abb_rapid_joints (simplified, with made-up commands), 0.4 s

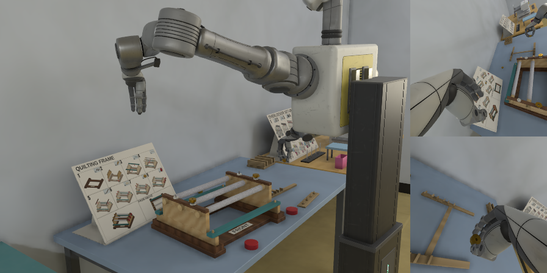R joints 2 60 -34 110 13 -56 69, 523 -450 158, 1 0 -100, 96 -29 1, 19, tips 15 31 134, 27 67 136, 6 65 135, -11 47 60. L joints 75 106 -72 121 113 -48 -12, 534 428 530, 0 0 -100, -76 64 0, 28, tips 15 -28 134, 25 -73 135, 7 -73 135, -11 -73 131. Torso joints 931. Base. Camera -598 1245 739, 69 -69 -22, -71 -70 -3
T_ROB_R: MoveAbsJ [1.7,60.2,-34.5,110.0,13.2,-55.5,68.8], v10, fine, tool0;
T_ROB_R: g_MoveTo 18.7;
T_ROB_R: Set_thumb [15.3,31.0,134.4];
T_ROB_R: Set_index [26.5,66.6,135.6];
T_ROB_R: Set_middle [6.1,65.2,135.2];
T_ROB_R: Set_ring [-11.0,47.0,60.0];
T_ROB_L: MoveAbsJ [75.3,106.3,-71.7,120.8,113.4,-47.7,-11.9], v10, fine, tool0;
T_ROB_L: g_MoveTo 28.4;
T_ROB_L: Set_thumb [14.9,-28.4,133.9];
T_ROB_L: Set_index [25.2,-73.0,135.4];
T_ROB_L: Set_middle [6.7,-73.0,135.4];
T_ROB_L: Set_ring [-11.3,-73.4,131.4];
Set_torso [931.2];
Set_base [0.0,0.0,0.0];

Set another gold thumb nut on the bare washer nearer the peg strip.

T_ROB_R: MoveAbsJ [7.0,54.8,-39.3,119.1,10.6,-68.0,68.4], v300, fine, tool0;
T_ROB_R: g_MoveTo 3.9;
T_ROB_R: Set_thumb [15.3,43.0,131.4];
T_ROB_R: Set_index [25.0,58.7,133.1];
T_ROB_R: Set_middle [6.4,61.4,133.7];
T_ROB_R: Set_ring [-10.9,46.3,60.4];
T_ROB_L: MoveAbsJ [75.3,106.3,-71.6,120.7,113.5,-47.7,-12.0], v10, fine, tool0;
T_ROB_L: Set_thumb [14.5,-27.7,134.6];
T_ROB_L: Set_middle [6.7,-72.9,135.4];
T_ROB_L: Set_ring [-11.3,-73.8,131.3];
Set_base [-0.1,0.1,0.0];
